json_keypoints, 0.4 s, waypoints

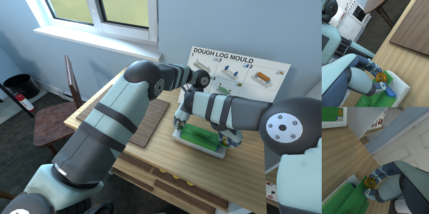R 485 -80 902, 0 0 -100, 4 -100 0, 20, tips 13 22 105, 21 57 106, 4 53 105, -8 36 47. L 490 113 907, 1 1 -100, 98 -18 1, 21, tips 13 -21 105, 20 -55 106, 6 -55 106, -8 -36 47. Base. Head 24 47. Camera 128 34 1400, 62 28 -73, 41 -91 0
{"right": {"points": [484.1, -80.3, 1022.2, 483.9, -60.2, 902.2, 485.3, -100.2, 902.2], "thumb": [13.2, 22.3, 104.6], "index": [21.0, 56.9, 106.0], "middle": [4.4, 52.8, 105.4], "ring": [-8.4, 35.9, 47.1]}, "left": {"points": [489.0, 111.9, 1026.7, 510.8, 109.1, 906.9, 470.2, 116.7, 906.4], "thumb": [12.7, -20.9, 104.7], "index": [20.4, -54.7, 105.9], "middle": [5.8, -55.1, 106.0], "ring": [-8.2, -35.8, 47.1]}, "base": [0.0, 0.0, 0.000], "head": [0.427, 0.819]}

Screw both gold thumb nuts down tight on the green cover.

{"right": {"points": [485.5, -79.4, 1021.3, 481.3, -55.9, 901.3, 488.0, -103.2, 901.3], "thumb": [13.2, 17.0, 104.5], "index": [21.1, 61.9, 105.7], "middle": [4.4, 57.7, 105.3], "ring": [-8.3, 35.9, 47.1]}, "left": {"points": [488.9, 111.4, 1026.9, 514.0, 110.7, 907.1, 465.5, 113.9, 906.8], "thumb": [12.7, -16.4, 104.6], "index": [19.4, -59.8, 105.9], "middle": [5.8, -59.6, 105.8]}, "base": [-0.1, 0.2, 0.000]}
